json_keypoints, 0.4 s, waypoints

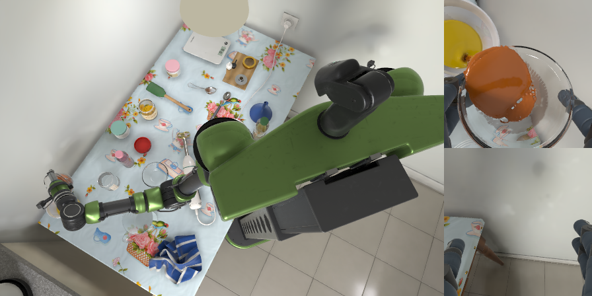R 360 -524 207, 62 -47 -63, -61 -80 0, 126, tips 0 -75 146, 12 74 147, -12 74 147. L 280 814 176, 50 35 -80, 81 15 57, 101, tips 0 59 146, 12 -63 147, -12 -56 147. Base. Camera -96 309 1264, 28 -13 -95, -33 -94 3
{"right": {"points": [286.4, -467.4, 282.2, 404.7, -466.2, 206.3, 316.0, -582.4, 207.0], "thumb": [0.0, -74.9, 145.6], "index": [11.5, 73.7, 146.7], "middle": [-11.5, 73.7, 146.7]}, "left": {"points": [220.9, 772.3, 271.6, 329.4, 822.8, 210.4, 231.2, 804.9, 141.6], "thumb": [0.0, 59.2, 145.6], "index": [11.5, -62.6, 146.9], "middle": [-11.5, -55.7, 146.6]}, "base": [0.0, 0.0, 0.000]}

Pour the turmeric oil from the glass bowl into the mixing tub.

{"right": {"points": [286.4, -467.6, 282.2, 404.6, -466.3, 206.3, 316.0, -582.4, 206.9], "index": [11.5, 73.6, 146.8], "middle": [-11.5, 73.6, 146.8]}, "left": {"points": [196.8, 793.8, 270.1, 309.8, 833.9, 216.6, 235.0, 808.0, 145.3], "thumb": [0.0, 40.2, 147.1], "index": [11.5, -43.6, 149.0], "middle": [-11.5, -36.2, 146.7]}}
